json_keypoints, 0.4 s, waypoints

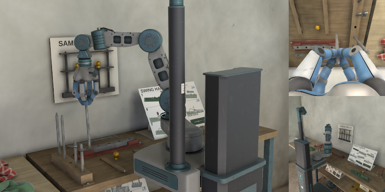R 483 182 287, 0 1 -100, 77 64 0, 5, tips 0 -8 156, 11 0 157, 0 16 157, -12 0 157. Base. Camera -860 964 600, 76 -63 -19, -64 -77 -2
{"arm": {"points": [483.3, 181.5, 407.0, 473.7, 174.1, 286.9, 493.1, 190.2, 287.0], "thumb": [0.0, -7.9, 156.0], "index": [10.9, 0.0, 157.0], "middle": [0.0, 16.3, 157.0], "ring": [-12.0, 0.0, 156.8]}, "base": [0.0, 0.0, 0.000]}

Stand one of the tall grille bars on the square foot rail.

{"arm": {"points": [520.1, 36.4, 411.0, 512.4, 30.1, 291.0, 527.8, 42.9, 291.1], "thumb": [0.0, 13.1, 141.9], "index": [-23.8, 0.0, 130.0], "middle": [0.0, -19.5, 130.9], "ring": [23.3, 0.0, 129.8]}, "base": [-0.1, 0.0, 0.000]}
